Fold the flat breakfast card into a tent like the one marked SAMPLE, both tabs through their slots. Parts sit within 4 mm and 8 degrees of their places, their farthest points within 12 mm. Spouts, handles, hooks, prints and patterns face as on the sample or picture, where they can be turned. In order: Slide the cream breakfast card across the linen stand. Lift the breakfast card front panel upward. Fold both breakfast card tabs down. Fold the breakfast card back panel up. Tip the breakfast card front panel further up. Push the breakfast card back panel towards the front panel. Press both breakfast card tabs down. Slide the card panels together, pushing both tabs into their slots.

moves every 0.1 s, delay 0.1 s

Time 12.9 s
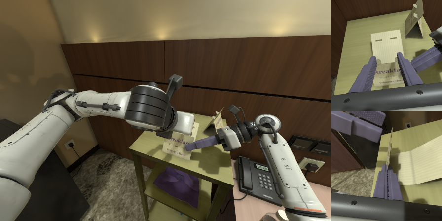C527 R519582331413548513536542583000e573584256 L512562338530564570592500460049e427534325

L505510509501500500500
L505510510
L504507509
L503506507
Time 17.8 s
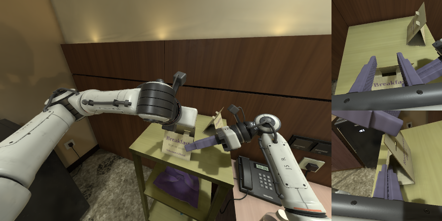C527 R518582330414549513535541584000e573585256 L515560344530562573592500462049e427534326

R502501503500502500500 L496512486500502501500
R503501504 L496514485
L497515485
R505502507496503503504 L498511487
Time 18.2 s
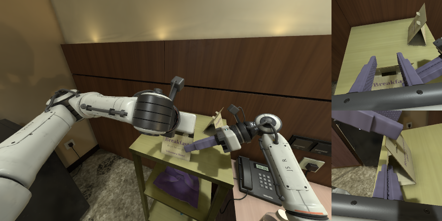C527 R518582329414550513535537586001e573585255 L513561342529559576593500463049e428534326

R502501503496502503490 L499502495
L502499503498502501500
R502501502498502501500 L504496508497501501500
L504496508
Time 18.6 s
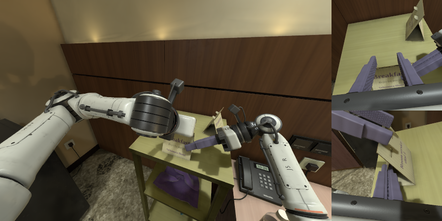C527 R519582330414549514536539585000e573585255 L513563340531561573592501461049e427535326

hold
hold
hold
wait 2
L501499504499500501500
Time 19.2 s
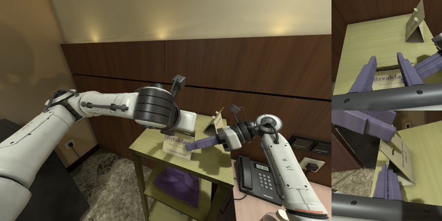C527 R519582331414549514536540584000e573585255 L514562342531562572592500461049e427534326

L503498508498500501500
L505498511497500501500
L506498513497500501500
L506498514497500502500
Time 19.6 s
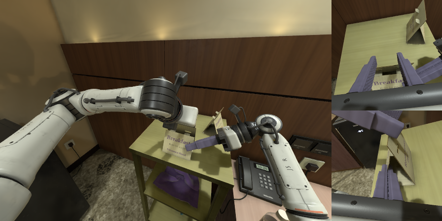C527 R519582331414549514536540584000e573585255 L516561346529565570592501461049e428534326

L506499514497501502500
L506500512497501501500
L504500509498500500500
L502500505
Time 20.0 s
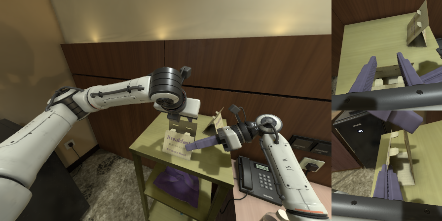C527 R519582331414549514536540584000e573585255 L518560351528569566592501460049e429533326

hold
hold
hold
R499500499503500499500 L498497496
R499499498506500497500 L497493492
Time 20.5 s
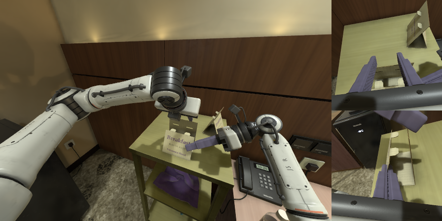C527 R519582331414549514536540584000e573585255 L519560352529569566592501460049e429534326

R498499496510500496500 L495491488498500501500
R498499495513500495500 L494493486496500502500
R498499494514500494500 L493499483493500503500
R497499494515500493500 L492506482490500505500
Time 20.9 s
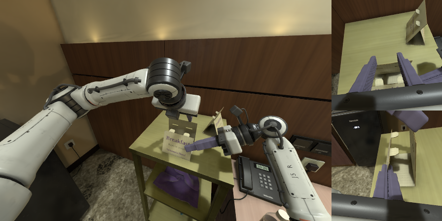C527 R518581329417551521539526589000e574588252 L517557347528572564592501460049e429531326

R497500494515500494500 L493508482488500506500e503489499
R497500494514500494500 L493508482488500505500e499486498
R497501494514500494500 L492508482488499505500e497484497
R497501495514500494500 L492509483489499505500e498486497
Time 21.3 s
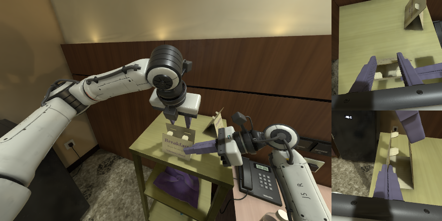C527 R517582326422553534540501591000e575594246 L513561339522583552592501460049e430528325

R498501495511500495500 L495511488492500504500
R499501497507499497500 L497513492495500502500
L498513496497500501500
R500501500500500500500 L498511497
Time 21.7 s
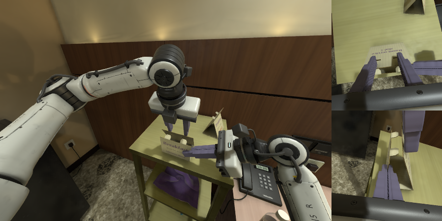C527 R516582324426552543540482590000e576598241 L511565334517590541592501460049e430525325

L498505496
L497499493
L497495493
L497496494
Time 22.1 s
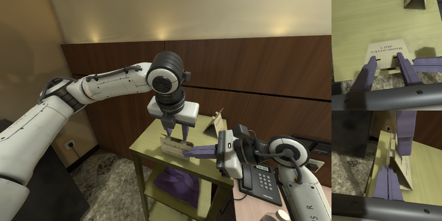C527 R516582324426552543539481590000e576598241 L510568332516590540592501460049e429526325

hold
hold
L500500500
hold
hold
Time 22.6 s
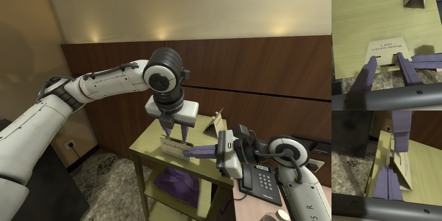C527 R516582324426552543539481590000e576598241 L509566330516590540592501460049e429526325

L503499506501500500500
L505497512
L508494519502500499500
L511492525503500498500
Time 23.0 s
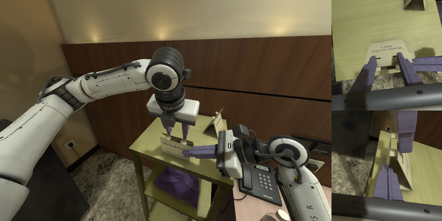C527 R516582324426552543539481590000e576598241 L510566333516590541592501460049e429526325

L513491527503500498500
L513490528503500499500
L512492529504500499500
L512496529504500498500
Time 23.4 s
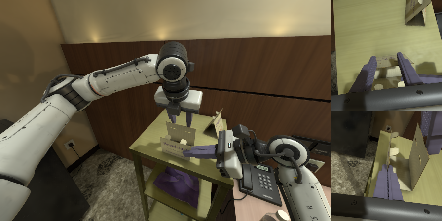C527 R516582324426552543540481590000e576598241 L515562342518588544592501460049e432525325

L512500529503500498500e506501501
L512501528503500499500e507501501
L511497524503500499500e506498500
L509492520
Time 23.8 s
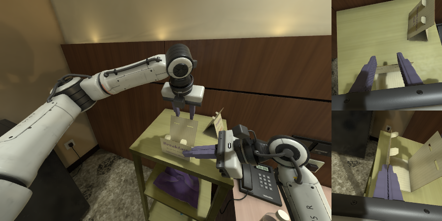C527 R516582324426552543540481590000e576598241 L521561357520585548592501460049e436526326

L506488513501500499500
L503488506
L501492502
hold
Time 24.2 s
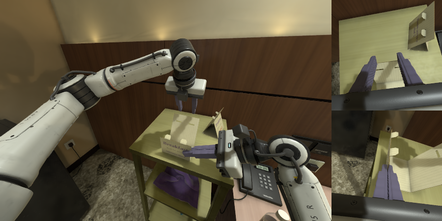C527 R516582324426552543540481590000e576598241 L523557363520585549592501460049e438523325

hold
hold
L497502495
L495504489499500501500
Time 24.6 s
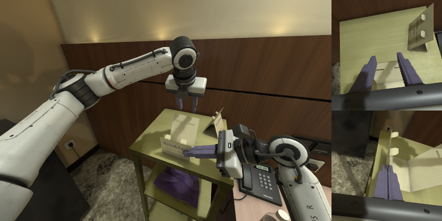C527 R516582324426552543540481590000e576598241 L523556363521584550592501460049e438523325

L491506479497500501500
L487508471496500502500
L484509466495500502500
L484510464495500502500
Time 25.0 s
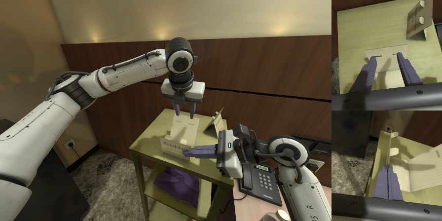C527 R516582324426552543540481590000e576598241 L520558354519586547592501460049e435524325

L485512465495500502500
L486513469496500502500
L489514476497500502500
L493514483
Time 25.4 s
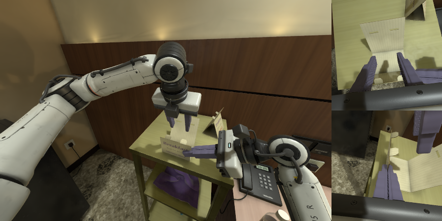C527 R516582324426552543539481590000e576598241 L513563339517589542592501460049e431526325

L495511488
L496506491
L497500493
L497496494e498495499
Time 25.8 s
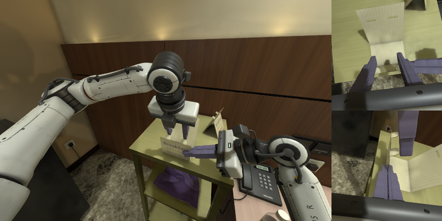C527 R516582324426552543539481590000e576598241 L510568333516590540592501460049e429527325

L497495494e498492498
L497496494e499496499
Le500500500
L500500499
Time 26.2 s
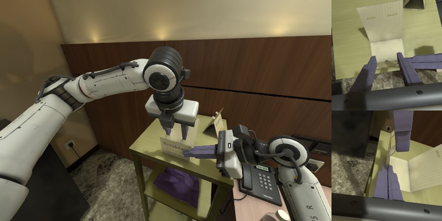C527 R516582324426552543539481590000e576598241 L509566330517590540592501460049e429525324

hold
hold
hold
L502503503
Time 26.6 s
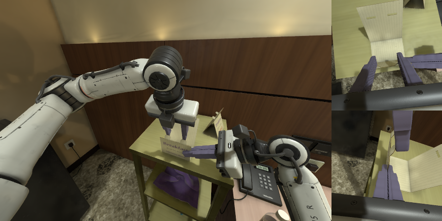C527 R516582324426552543539481590000e576598241 L509566330516590540592501460049e429525325

L503505507
L503506508
L503505507
L502503505
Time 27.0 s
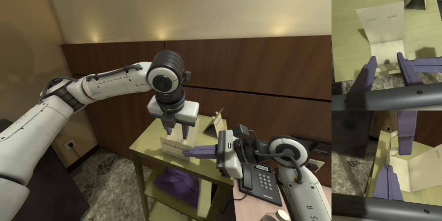C527 R516582324426552543539481590000e576598241 L510568333516590540592501460049e429526325

hold
hold
hold
L499498497
L498497495
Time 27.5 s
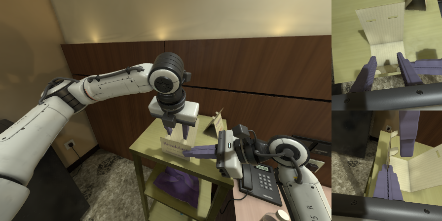C527 R516582324426552543539482590000e576598241 L510568333516590540592501460049e429527325

L498497494
L497497494500501500500
L497497494
L498498495
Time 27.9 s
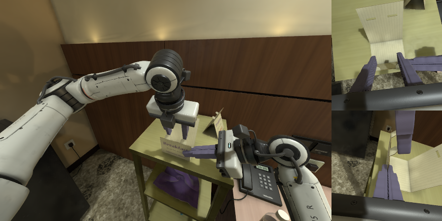C527 R516582324426552543539481590000e576598241 L509567331517590540591501460049e429526325

L499499498500500501500
hold
hold
L501501503
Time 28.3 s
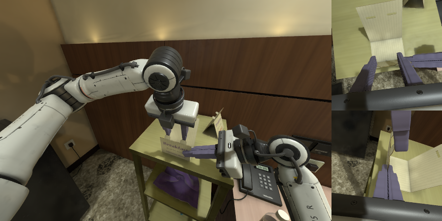C527 R516582324426552543539481590000e576598241 L509566330516590540591502459049e429526325

L503501506
L503501507
L503501506500499500500
L502501504
